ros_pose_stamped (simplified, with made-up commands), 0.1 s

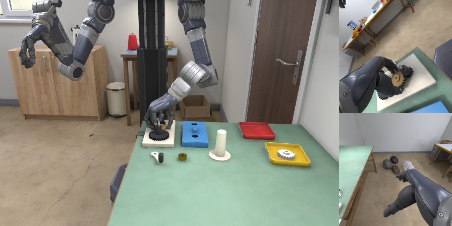R 498 -277 279, 27 49 -83, 92 -39 7, 96, tips 15 -12 123, 21 106 124, 4 106 125, -13 107 122, -28 104 102. L 467 110 33, 0 0 -100, -4 100 0, 44, tips 15 -15 125, 24 -74 126, 6 -74 125, -10 -40 66, -21 -39 60. Base. Camera 1362 220 459, -92 -8 -38, -9 100 1
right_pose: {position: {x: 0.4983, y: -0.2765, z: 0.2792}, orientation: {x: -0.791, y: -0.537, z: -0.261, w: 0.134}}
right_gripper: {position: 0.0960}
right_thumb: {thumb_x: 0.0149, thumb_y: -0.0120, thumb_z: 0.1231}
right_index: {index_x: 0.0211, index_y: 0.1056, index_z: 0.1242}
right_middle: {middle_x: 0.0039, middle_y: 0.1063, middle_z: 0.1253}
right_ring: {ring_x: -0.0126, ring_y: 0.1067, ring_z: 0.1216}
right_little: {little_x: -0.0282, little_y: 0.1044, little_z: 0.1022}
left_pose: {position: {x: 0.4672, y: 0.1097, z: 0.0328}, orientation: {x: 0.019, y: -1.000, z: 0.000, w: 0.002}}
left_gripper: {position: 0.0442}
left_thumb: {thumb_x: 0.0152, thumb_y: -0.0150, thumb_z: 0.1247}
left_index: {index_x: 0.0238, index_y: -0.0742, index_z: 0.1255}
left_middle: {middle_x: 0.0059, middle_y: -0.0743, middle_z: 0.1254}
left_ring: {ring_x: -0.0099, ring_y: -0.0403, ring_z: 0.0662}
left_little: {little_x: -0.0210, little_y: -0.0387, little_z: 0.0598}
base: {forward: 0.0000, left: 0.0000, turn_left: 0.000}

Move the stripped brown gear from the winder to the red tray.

left_pose: {position: {x: 0.4673, y: 0.1102, z: 0.0323}, orientation: {x: 0.019, y: -1.000, z: 0.001, w: 0.001}}
left_gripper: {position: 0.0421}
left_thumb: {thumb_x: 0.0152, thumb_y: -0.0192, thumb_z: 0.1243}
left_index: {index_x: 0.0238, index_y: -0.0731, index_z: 0.1250}
left_middle: {middle_x: 0.0060, middle_y: -0.0737, middle_z: 0.1248}
left_ring: {ring_x: -0.0100, ring_y: -0.0404, ring_z: 0.0662}
left_little: {little_x: -0.0207, little_y: -0.0386, little_z: 0.0598}
base: {forward: -0.0001, left: 0.0000, turn_left: 0.000}
